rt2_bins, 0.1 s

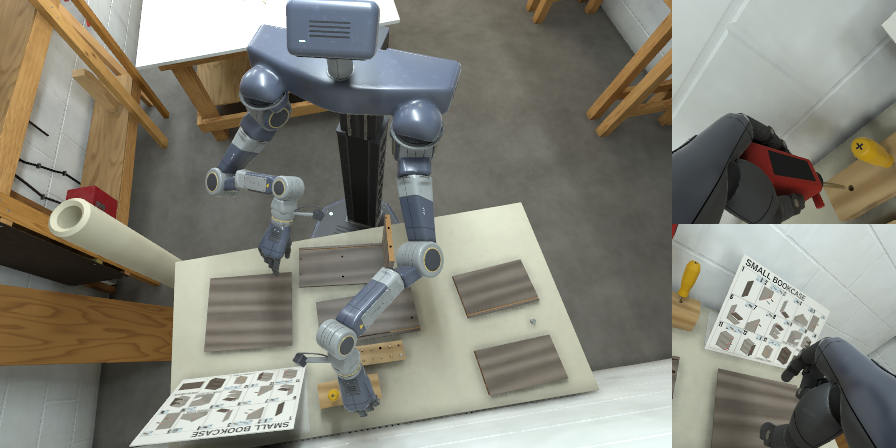R 449 -62 1045, 29 0 -96, 96 -1 29, 33, tips 16 14 125, 15 79 125, 7 44 74, -10 40 66, -22 40 59. L 694 261 1041, -9 16 -98, -88 -48 0, 35, tips 15 -20 124, 20 -70 125, 3 -70 125, -13 -62 121, -28 -66 109. Base. Camera 650 270 2031, -35 -21 -91, -35 93 -8

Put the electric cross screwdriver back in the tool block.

0 128 128 128 128 128 128 169 128 128 128 128 128 128 128 128 128 128 128 128 128 128 128 128 129 122 127 127 129 201 128 128 128 128 128 128 128 128 128 128 128 128 128 128 128 128 128 128
